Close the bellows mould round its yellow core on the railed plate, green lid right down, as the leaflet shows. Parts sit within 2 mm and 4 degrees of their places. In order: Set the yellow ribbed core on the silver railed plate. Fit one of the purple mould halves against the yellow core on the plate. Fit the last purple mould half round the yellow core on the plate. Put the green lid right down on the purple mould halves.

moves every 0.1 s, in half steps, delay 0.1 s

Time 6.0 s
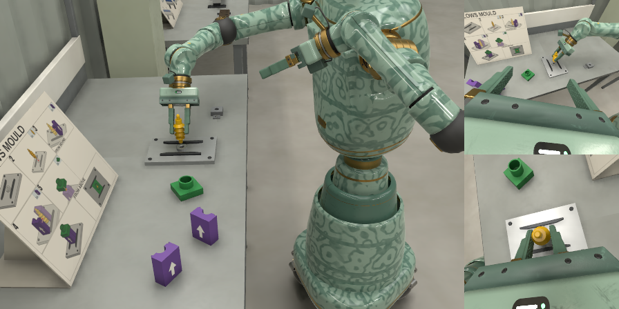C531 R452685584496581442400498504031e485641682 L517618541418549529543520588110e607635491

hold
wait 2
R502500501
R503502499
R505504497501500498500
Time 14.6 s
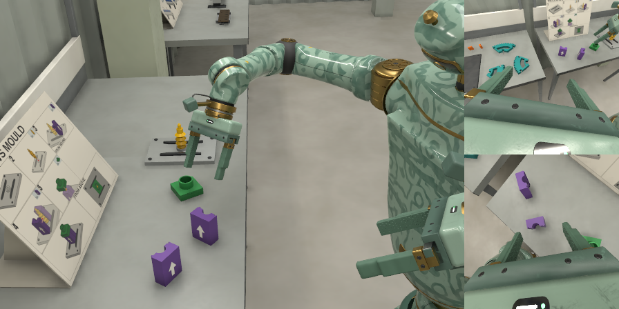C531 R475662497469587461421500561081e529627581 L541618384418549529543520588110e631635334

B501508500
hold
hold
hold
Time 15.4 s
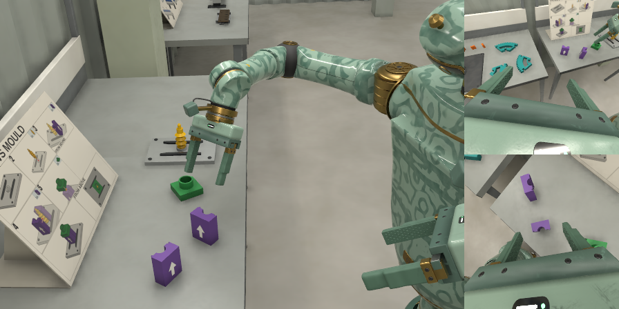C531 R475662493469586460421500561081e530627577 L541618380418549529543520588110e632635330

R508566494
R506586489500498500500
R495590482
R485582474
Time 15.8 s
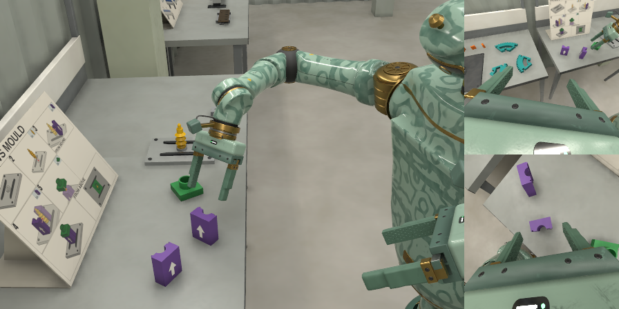C531 R476674492469587460421500561081e530631577 L542618380418549529543520588110e632635330

R483560475
R487540483
R493522489
R497510495500500500460
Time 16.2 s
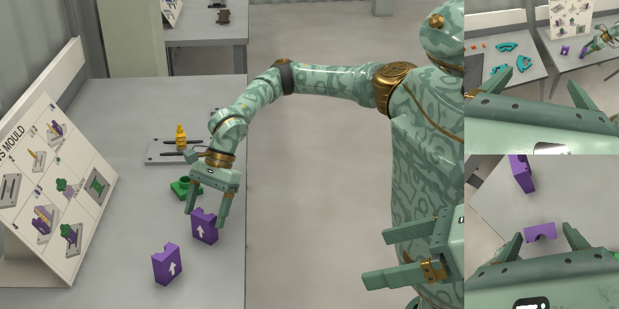C531 R473689487470587460420500560081e526638572 L541618380418549529543520588110e632635330

R499504497500500500460
R498502499500500500460
R500500500500500500490
R500500500500500500490
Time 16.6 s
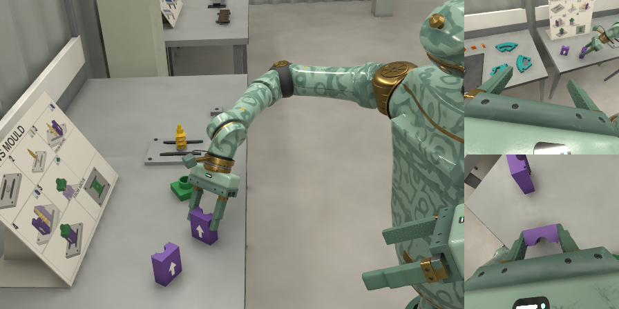C531 R473690487470587460420500560055e526638571 L542618380418549529543520588110e632635330

R500500500500500500490
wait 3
R498490506500502500500
R495478515500504500500
R487466540501512498500
R476462566501518496500
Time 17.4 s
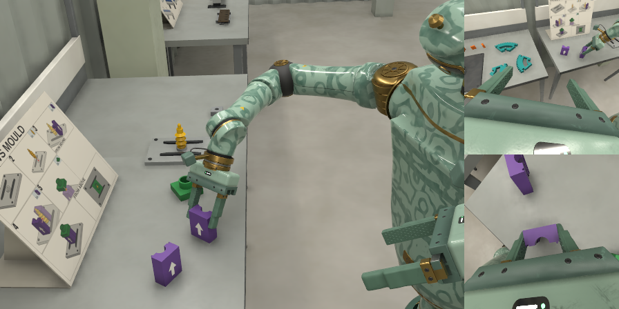C531 R472688488469587461421500561055e527637572 L541618380418549529543520588110e632635330

R467458588503524497500
R462456601504528495500
R463458606503530497500
R462462610503530497500
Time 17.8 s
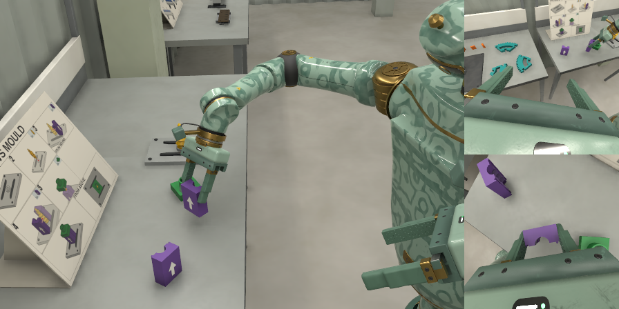C531 R466679505466588467432501573055e532633578 L541618380418549529543520588110e632636330

R459466611503530499500
R459474613503532499500
R459482613502532501500
R458488615504532501500e518486514
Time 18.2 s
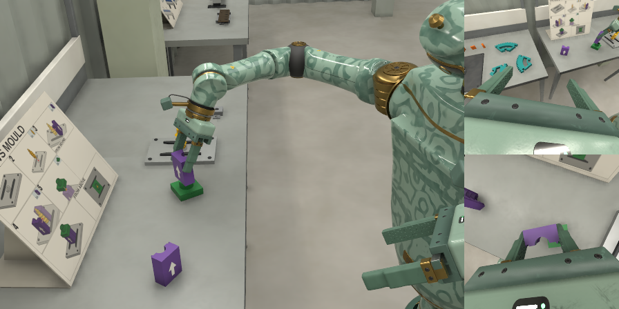C531 R458673528461589477450501586055e537629584 L541618380418549529543520588110e632636330

R458496615504532501500
R459502613501532503500
R459510613501530504500
R459516613501530504500
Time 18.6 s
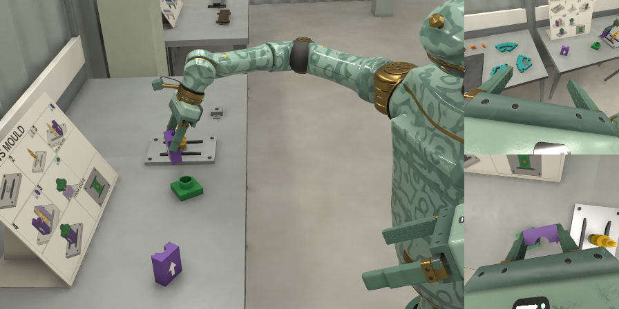C531 R448672554456589488473500596055e540628586 L541618380418549529543520588110e632636330

R459524613501530504500
R460526609500530506500
R466528598500528506500
R472526579501522504500
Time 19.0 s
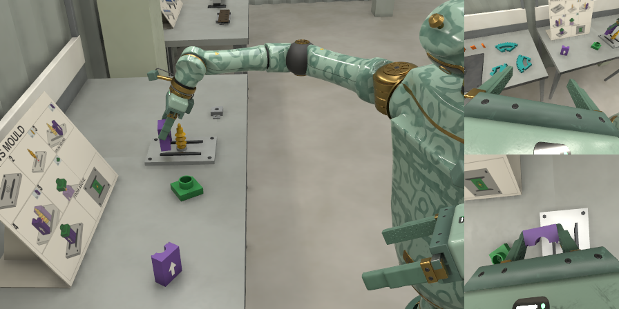C531 R440676575453588496491500600055e539629585 L541618380418549529543520588110e632636330

R482528547501512503500
R492528516501506503500
R497518503
hold
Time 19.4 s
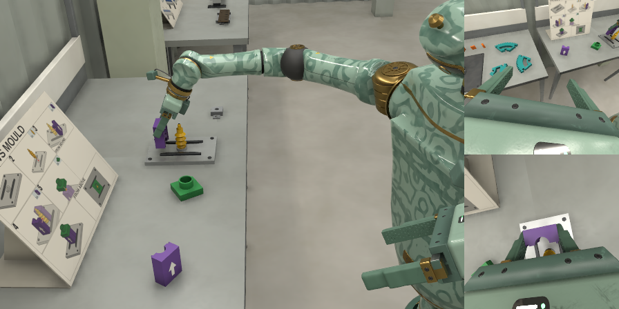C531 R436683586451587502503500600055e536632583 L541618380418549529543520588110e632635330

hold
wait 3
R503498499
hold
hold
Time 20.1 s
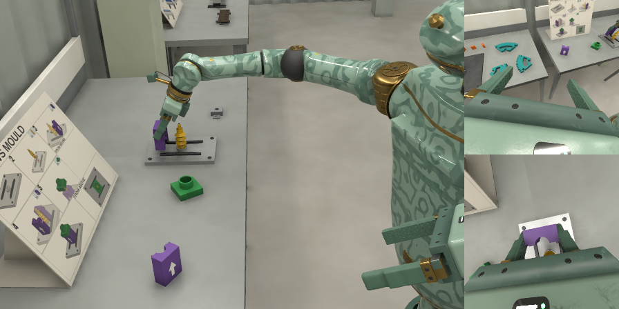C531 R436683586451587502503499600055e536632583 L541618380418549529543520588110e632635330

hold
R495508503
R492516506500498500500
R496516505
R506510502
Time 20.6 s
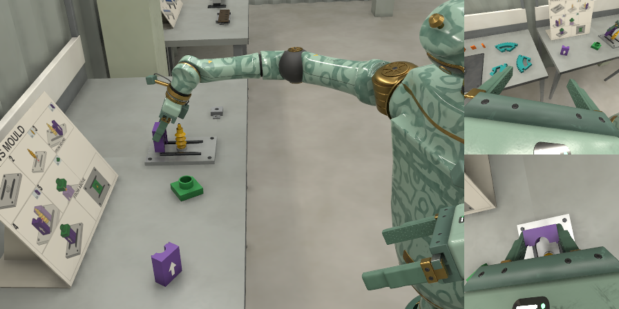C531 R435686586451587501502500600055e535633581 L541618380418549529543520588110e632635330

R519504500
R528500499
R534500499
R536498499
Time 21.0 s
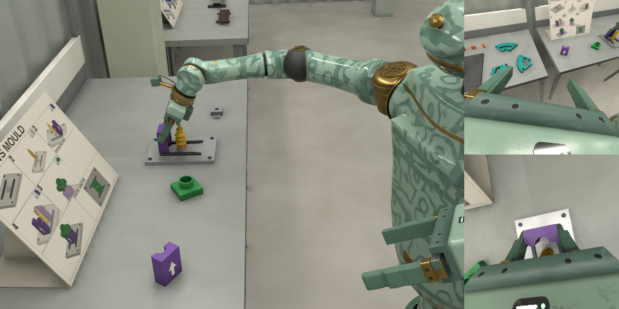C531 R440687586450587502502499600055e540632585 L541618380418549529543520588110e632635330

R532498500
R528498499
R521500499
R517500499
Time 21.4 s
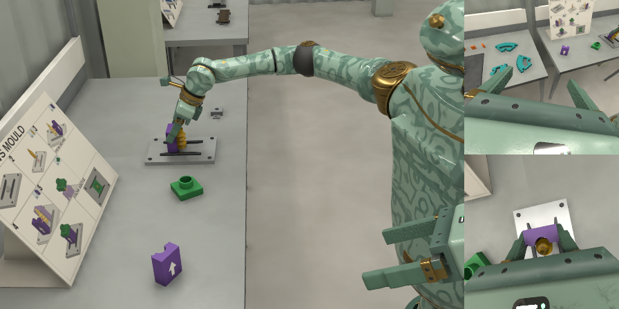C531 R446687586450587501502499600055e545631589 L541618380418549529543520588110e632635330

R513500500
R508500501
R506500500
hold
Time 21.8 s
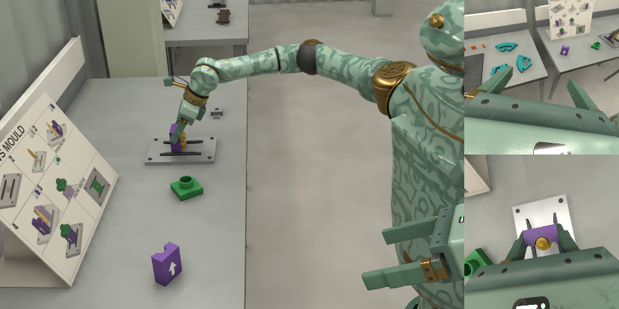C531 R447687586450587501502500600055e547631590 L541618380418549529543520588110e632635330

hold
hold
R502500501501500498522
hold
hold
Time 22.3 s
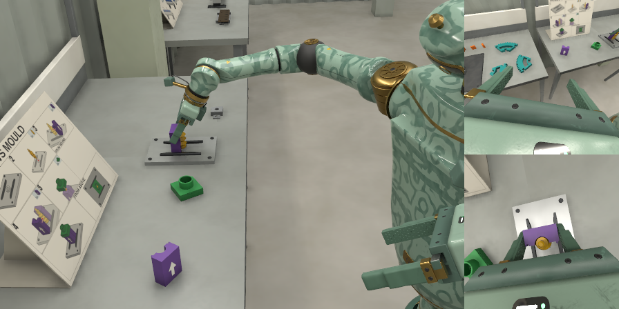C531 R448687586450587502502499600075e547631590 L541618380418549529543520588110e632635330

hold
R500492500
R500478500
R501454496
R502426488
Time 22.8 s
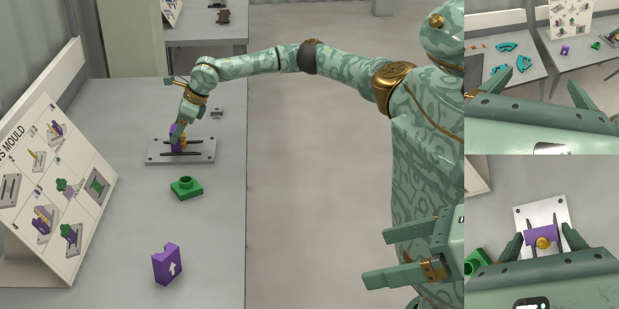C531 R448684586451587502502499600077e547630590 L541618380418549529543520588110e632635330

R500414468499504497500
R497416440499508497500
R495436414497510495500
R494458397498512493500e460486474
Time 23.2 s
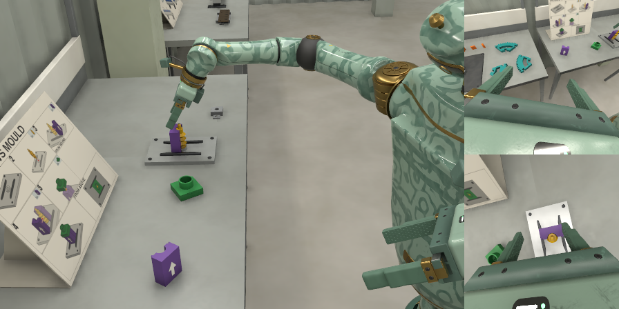C531 R447669580451587502505500600077e546628590 L542618380418549529543520588110e632635330

R493480388498512493500e451492465
R493496386498512493500e448500460
R496510385496514492503e447504455
R496516383496514494500e445504450
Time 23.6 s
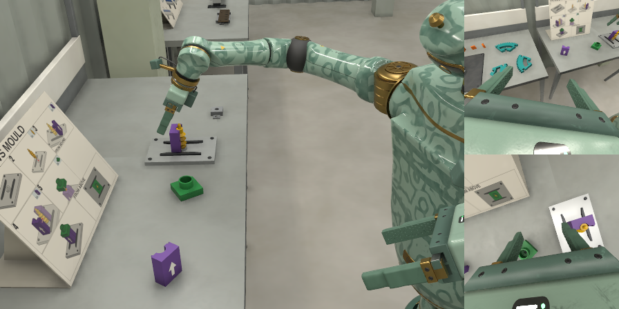C531 R446663557455589505513501599077e536626583 L541618380418549529543520588110e632635330

R498514386497514495500e448500447
R502516385498514493500
R506516386498514493500
R508516385497514495500
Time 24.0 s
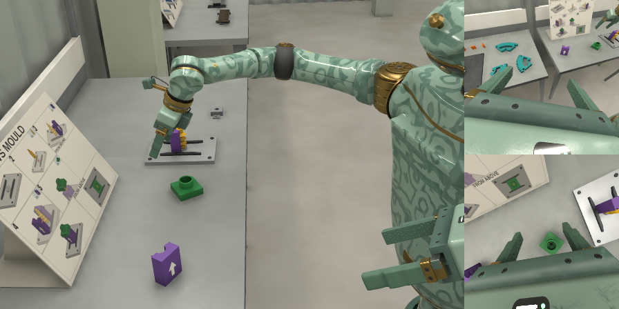C531 R445667533460591508524502597080e525627572 L541618380418549529543520588110e632635330

R510514387497512495500
R514514387497512495500
R519516386498514493500e461494420
R520516387499514496500e466488417
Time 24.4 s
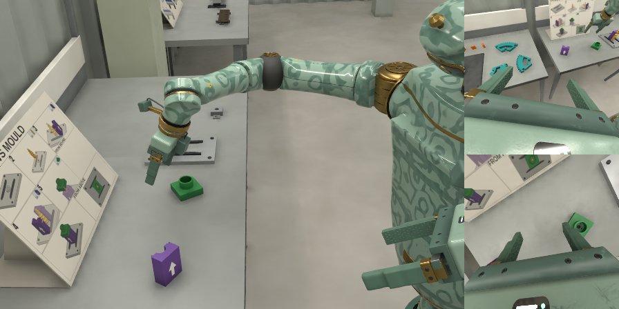C531 R447670509464593510533502594080e516627557 L541618380418549529543520588110e632635330

R522516387499514496500e470488412
R526514389499514496500e477486410
R528516389499514496500e481492405
R528512389499514496500
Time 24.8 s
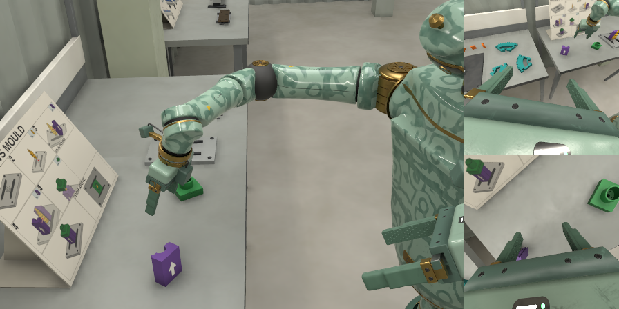C531 R453674483469594514545501589080e509624534 L541618380418549529543520588110e632635330

R527516391499514496500
R525512399499512496500e501492401
R522510419499510497500
R514506444499506497500
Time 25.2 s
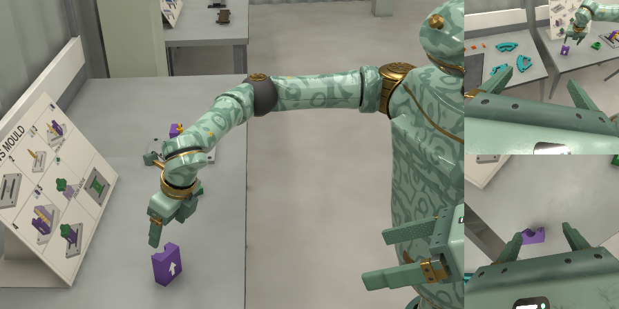C531 R457677463473595517552500585080e508624517 L541618380418549529543520588110e632635330

R507504471498504499500
R504500489
hold
hold
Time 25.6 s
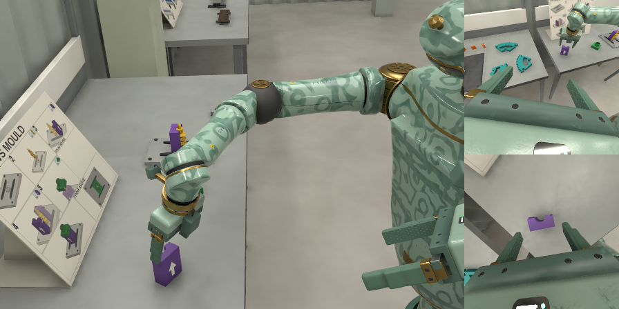C531 R459678455474595517555500583080e509624509 L541618380418549529543520588110e632635330

hold
hold
R499500502
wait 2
R501500503
hold
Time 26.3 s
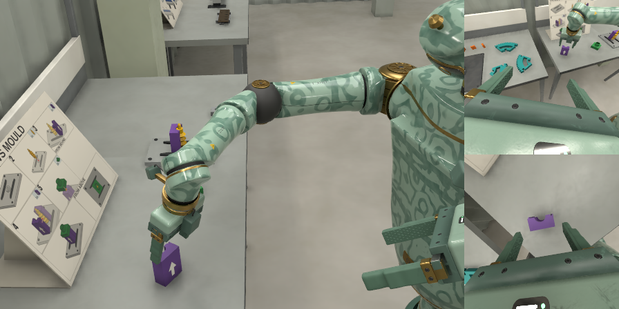C531 R459678455474595517555500583080e509624510 L541618380418549529543520588110e632635330

hold
R497510503
R494524506501502498500
R488542511
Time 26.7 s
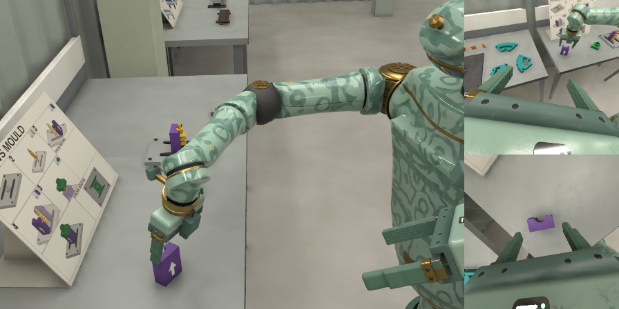C531 R459679456474595517555500583080e509624510 L542618380418549529543520588110e632635330

R486552510
R488546511
R492530506
R496518505
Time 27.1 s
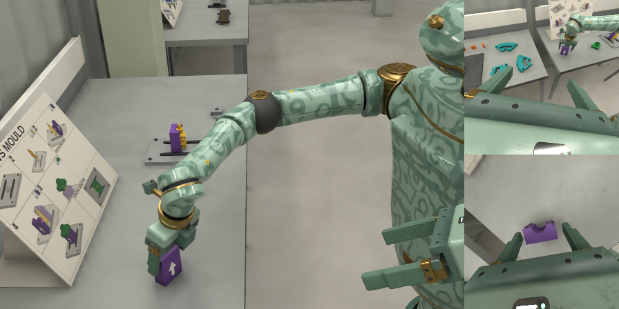C531 R456689458475595518556499583080e509630509 L541618380418549529543520588110e632636330

R499510502500500500460
R499504502500500500460
R500502500500500500460
R500500500499500502490
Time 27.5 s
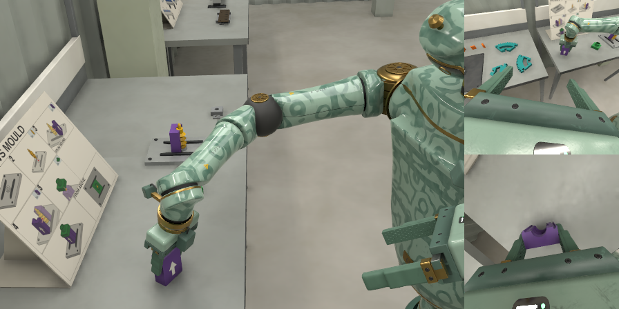C531 R456691458475595518556499583055e509632509 L542618380418549529543520588110e632635330

R500500500499500502490
R500502500500500500490
hold
hold
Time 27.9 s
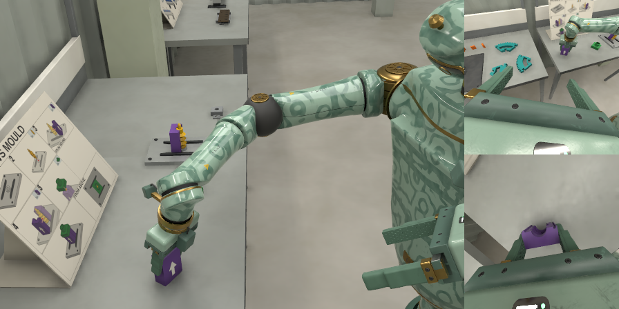C531 R456691458475595518556499583055e509632509 L542618380418549529543520588110e632635330

hold
R500490506
R501480517500498500500
R506468546500494500500
R509464576500490500500
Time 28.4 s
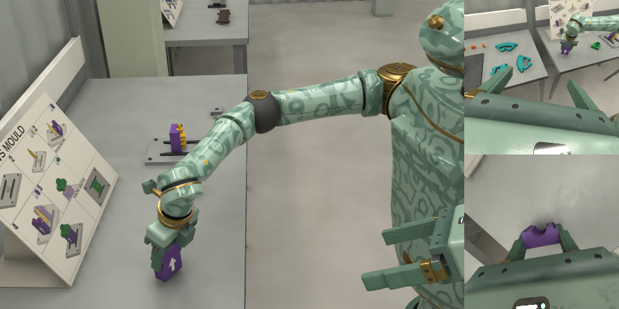C531 R456687462475595517554499584055e508630515 L541618380418549529543520588110e632636330

R510462598498488499500
R511462609499486497500
R513462614501486498500
R513462614501486498500
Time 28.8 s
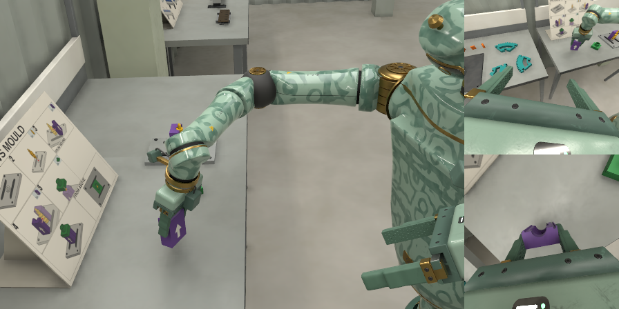C531 R458681481474595514547500588055e508626533 L541618380418549529543520588110e632636330

R513464614501486498500
R511466613501486498500
R512474616500484500500
R512478618500484500500
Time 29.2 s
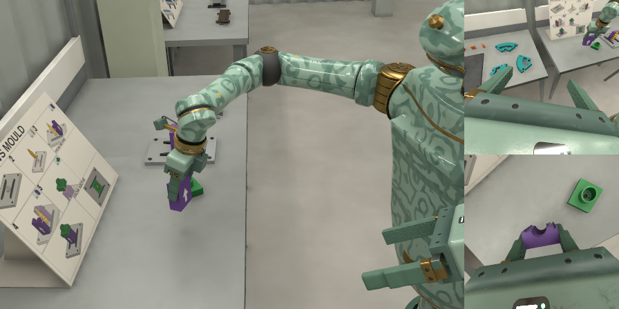C531 R460674504473596512538499593055e515622555 L541618380418549529543520588110e632636330

R512484616500486500500
R512488618500486500500
R512496618500486500500
R512502616500486500500
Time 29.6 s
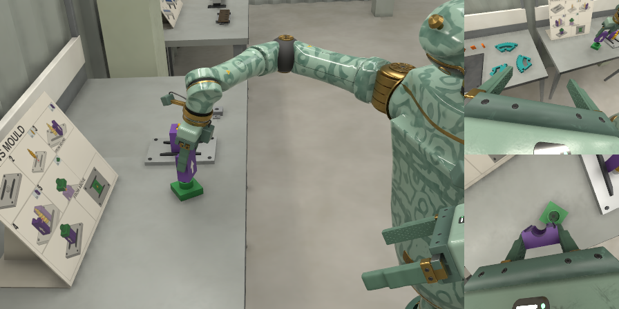C531 R462672529472596508527500596055e527622574 L541618380418549529543520588110e632636330

R512508616502486501500
R511512613502486501500
R511518615502486501500
R511520613499486502500
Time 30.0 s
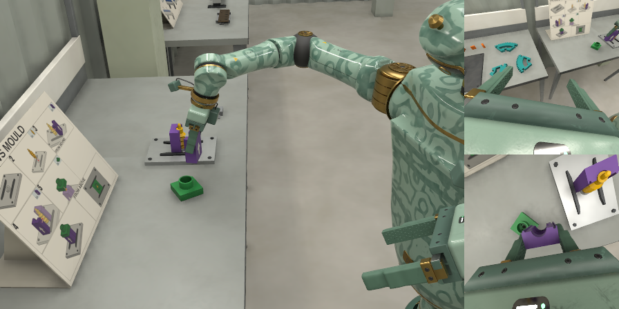C531 R465674552471596506517499599055e541624586 L542618380418549529543520588110e632636330

R512522616499486502500
R511522613501486503500
R511522601501488503500
R508522585501490503500
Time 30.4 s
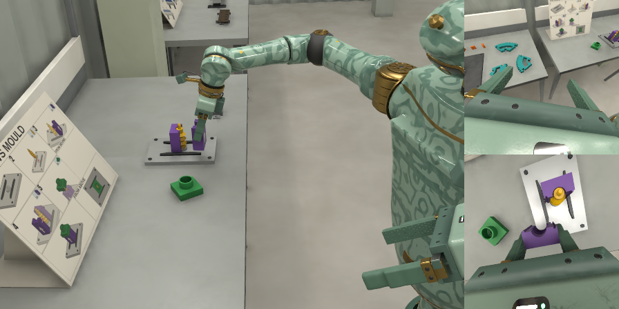C531 R467679576470595503507499600055e553626593 L542618380418549529543520588110e632636330

R506524552502494501500
R503526522
R501518504
hold
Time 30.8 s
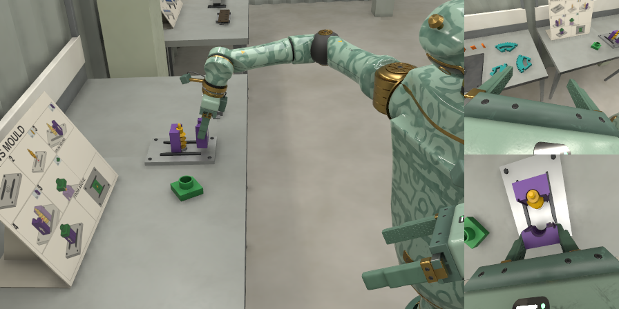C531 R468684586470595502503498600055e556626595 L541618380418549529543520588110e632636330

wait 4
R501498498
hold
hold
hold
R502506501
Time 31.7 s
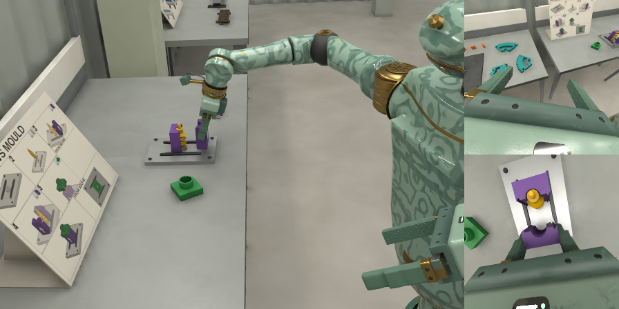C531 R468685586470595502503498600055e556626595 L541618380418549529543520588110e632635330

R499514502498498499500
R497516503
R491512501
R483504501
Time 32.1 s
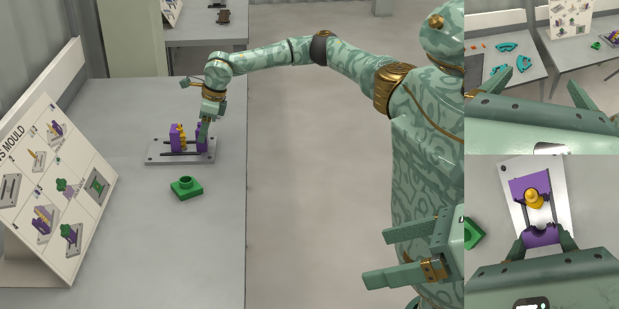C531 R467688586470596501502499600055e555627594 L541618380418549529543520588110e632635330

R475500500
R468498500
R466500500
R468498500
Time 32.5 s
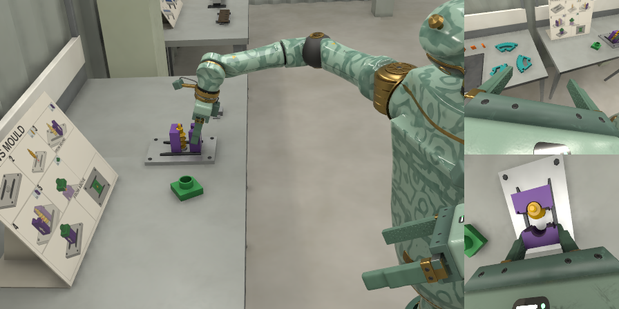C531 R462688586471596501502499600055e551627592 L541618380418549529543520588110e632635330

R473498499
R479498499
R485500499
R492500499
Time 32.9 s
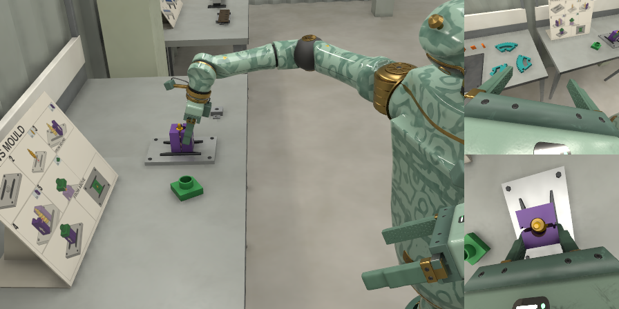C531 R456688586471596502502499600055e545628589 L541618380418549529543520588110e632635330

R496500501e497492497
hold
hold
R500500500
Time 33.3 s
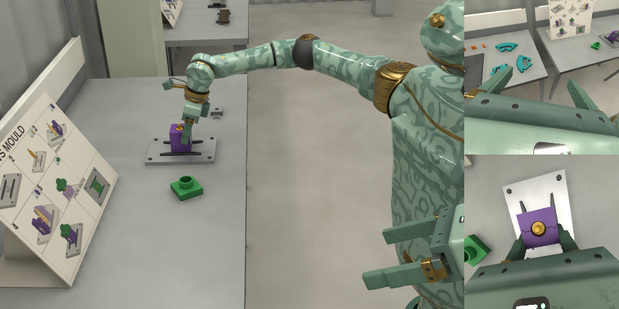C531 R455688586470596502502499600055e544627588 L542618380418549529543520588110e632636330

hold
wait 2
R498498499
hold
hold
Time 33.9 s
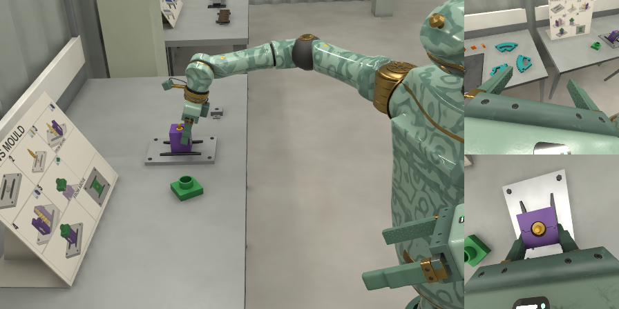C531 R455688586471596502502499600055e544627588 L541618380418549529543520588110e632635330

hold
R501498498500500500522
hold
hold
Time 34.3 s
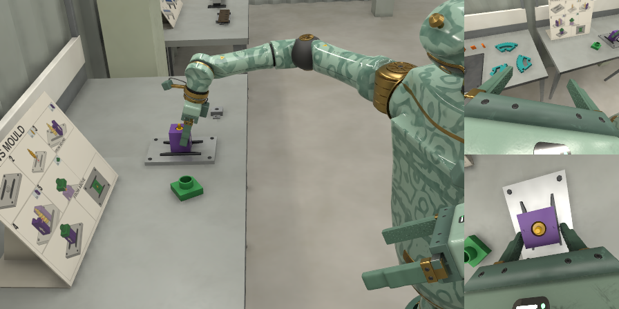C531 R455688586471596502502499600078e544627588 L542618380418549529543520588110e632635330

R502500501
R502496501
R504480501
R507460498
R512438489499496502500
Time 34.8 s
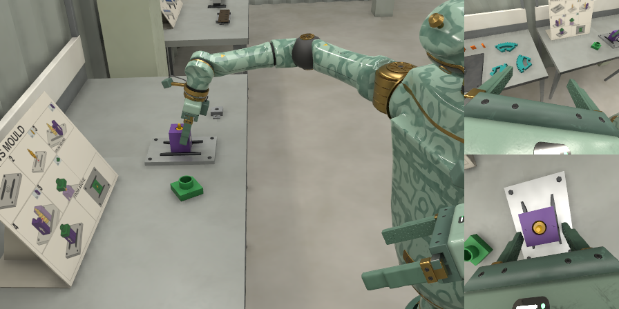C531 R456684586471596502502499600077e544626589 L541618380418549529543520588110e632635330

R516422476499492504504
R518424451496486505500
R517440428495480509507
R517466409494474513500
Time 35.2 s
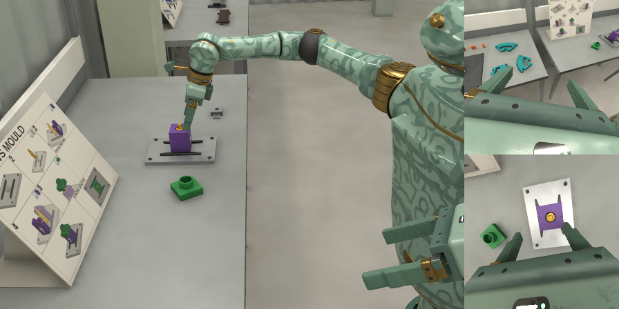C531 R459671579467594498495500600084e548624591 L542618380418549529543520588110e632635330

R518492401493470515500
R518516401492468516500
R517532404494470517504
R517546411494472517500
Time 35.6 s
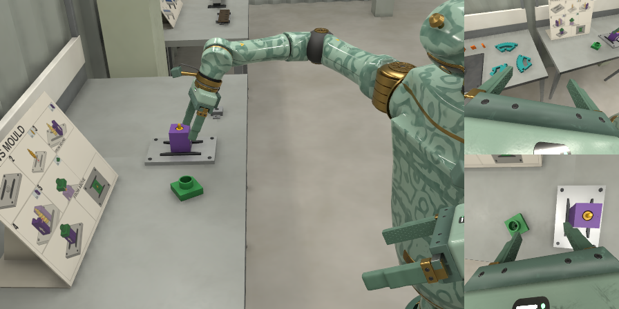C531 R462671556457589485471502596088e553625593 L542618380418549529543520588110e632635330

R515552416494472517500
R514550431495476515500
R512544445496482513500
R508534463497488509500
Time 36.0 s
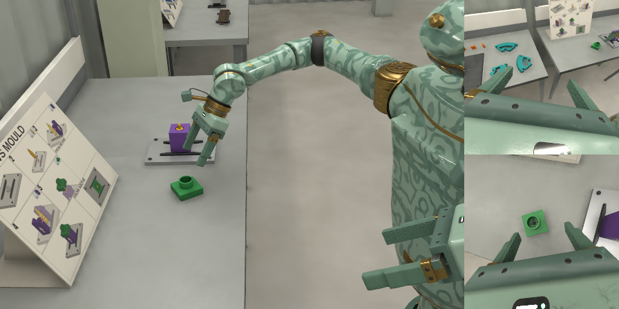C531 R465681542451584475455501589088e553627594 L541618380418549529543520588110e632635330

R504524474498492506503
R502512486499496504500
hold
hold
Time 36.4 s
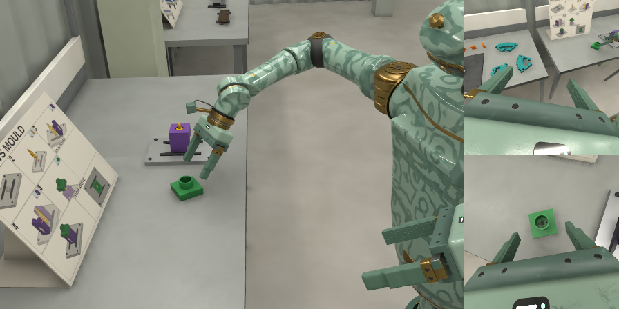C531 R466685538450582472452500588091e553627593 L541618380418549529543520588110e632635330

hold
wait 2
R496510499
R489522496500498500500
R478540491
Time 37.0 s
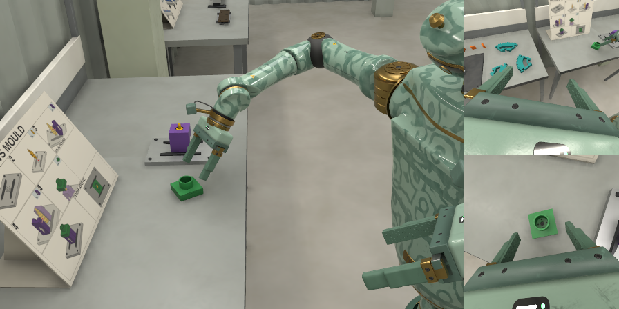C531 R465686538450582472452500588091e552627593 L542618380418549529543520588110e632635330

R471550486
R475546487e464508480
R484530491e475502486
R491514495
